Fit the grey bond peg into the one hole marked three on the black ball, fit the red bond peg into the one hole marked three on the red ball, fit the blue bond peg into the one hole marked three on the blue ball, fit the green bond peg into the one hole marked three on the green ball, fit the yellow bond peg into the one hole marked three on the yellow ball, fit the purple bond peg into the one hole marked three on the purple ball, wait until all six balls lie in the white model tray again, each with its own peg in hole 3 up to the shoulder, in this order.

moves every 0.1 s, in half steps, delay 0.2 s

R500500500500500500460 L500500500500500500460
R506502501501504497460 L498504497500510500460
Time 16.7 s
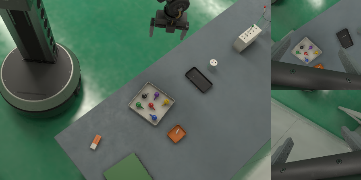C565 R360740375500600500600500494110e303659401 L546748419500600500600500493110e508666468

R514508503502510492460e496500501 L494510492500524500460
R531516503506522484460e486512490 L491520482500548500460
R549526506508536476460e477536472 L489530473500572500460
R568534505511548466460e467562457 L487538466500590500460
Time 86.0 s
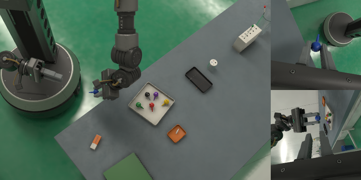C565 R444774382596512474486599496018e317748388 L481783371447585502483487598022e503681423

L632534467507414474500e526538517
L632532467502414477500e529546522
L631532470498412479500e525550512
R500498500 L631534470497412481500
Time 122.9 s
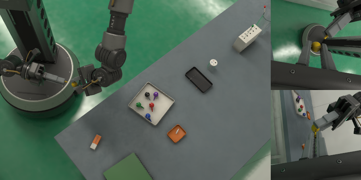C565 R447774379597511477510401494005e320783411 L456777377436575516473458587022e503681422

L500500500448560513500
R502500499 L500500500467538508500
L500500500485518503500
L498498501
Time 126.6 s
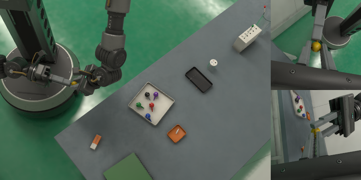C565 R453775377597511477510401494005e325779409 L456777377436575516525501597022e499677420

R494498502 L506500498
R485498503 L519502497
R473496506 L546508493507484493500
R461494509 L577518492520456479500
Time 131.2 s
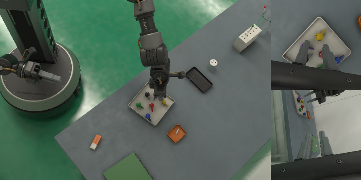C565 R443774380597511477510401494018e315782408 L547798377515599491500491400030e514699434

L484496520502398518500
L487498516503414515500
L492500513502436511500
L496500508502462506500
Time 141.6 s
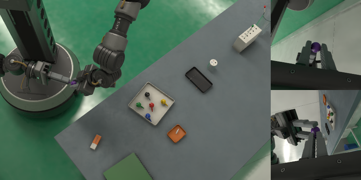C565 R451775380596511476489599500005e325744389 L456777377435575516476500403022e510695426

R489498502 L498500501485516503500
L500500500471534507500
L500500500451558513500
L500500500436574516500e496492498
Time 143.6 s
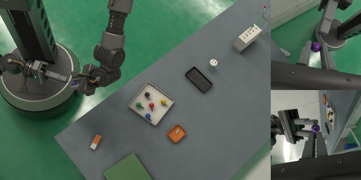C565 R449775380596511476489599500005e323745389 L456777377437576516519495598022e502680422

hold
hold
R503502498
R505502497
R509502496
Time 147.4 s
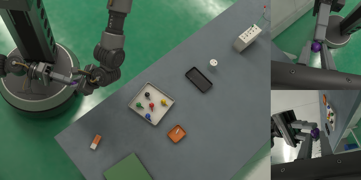C565 R453775379596511476489599500018e326748391 L456776377437576516526501596022e501679421

R459494511 L588520499502470489500
R448494513 L616526502505456482500
R445492518 L630530507507448481500
R443494516e448490487 L635534508507444478500
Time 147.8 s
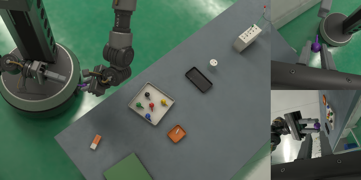C565 R447774380596511476489599500018e321748389 L469779377439579509513499599022e504681424

R442494514 L634534509509444477500
R452494511 L635534508509444477500
R465496509 L635532508509444477500
R480498506 L638534509509442477500
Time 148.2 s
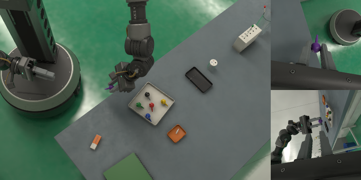C565 R435773383596511476489599500018e310746386 L496786379450586492475494597022e511685436

R491498504 L639534511509442477500
L639534511509442477500e517536518
R500500500 L638532512508444476500e514538510
L615542510506452479500e511540498
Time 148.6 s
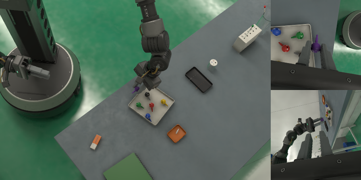C565 R431773384596511476489599500018e305746386 L523793381469593482439495579022e515690441

L574556506503470486500e507544488
L536560503502486492500
L510548501
L502530499
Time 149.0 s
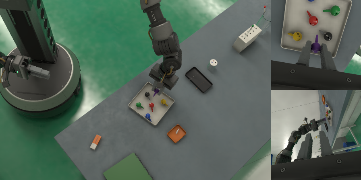C565 R432773384596511476489599500018e305746386 L543802383485597479419500559022e517698441

L499516498
L498508501
hold
hold
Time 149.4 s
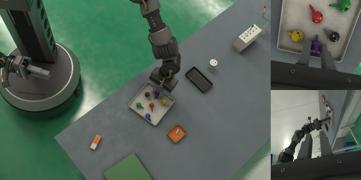C565 R432773384596511476489599500018e305746386 L544808383486597479418501558022e517703439

L500502500501500502515
L500502500501500502508
hold
hold
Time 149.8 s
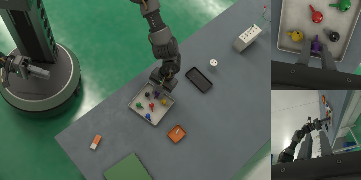C565 R432773384596511476489599500018e305746386 L544808383486597479418501558031e517703439

hold
L498500501
L498498501
L498488501
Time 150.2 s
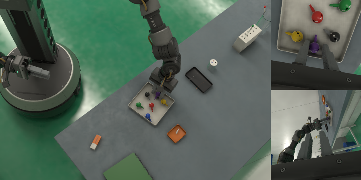C565 R432773384596511476489599500018e305747386 L544808383486597479418500558030e517703439

L501472502
L503446505
L506422508
L507400510
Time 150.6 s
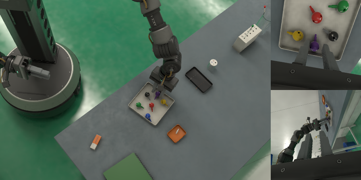C565 R432773384596511476489599500018e305746386 L544805383486597479418500558030e517702440

L506392513
L505404511
L503434508
L502468503
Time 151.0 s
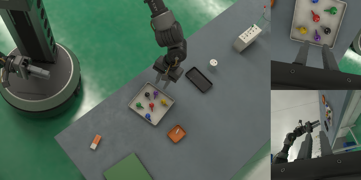C565 R432773384596511476489599500018e305747386 L545785385486597479418501558030e516690445

L503490501
hold
hold
L498498501
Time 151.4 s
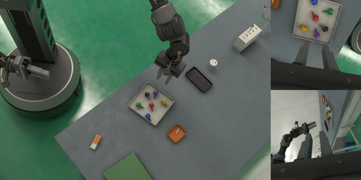C565 R432773384596511476489599500018e305747386 L546779386486597479418500558030e514684446

hold
hold
hold
hold
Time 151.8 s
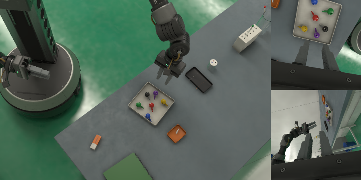C565 R432773384596511476489599500018e305746386 L546779386486597479418500558030e514684446

hold
hold
hold
hold
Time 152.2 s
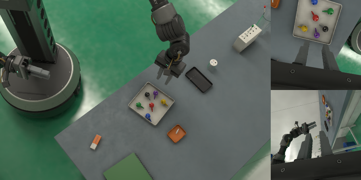C565 R432773384596511476489599500018e305746386 L546779386486597479418500558030e514684446

hold
hold
hold
hold
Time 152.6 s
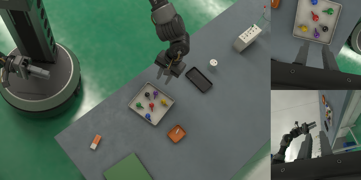C565 R432773384596511476489599500018e305746386 L546779386486597479418500558030e514684446

done
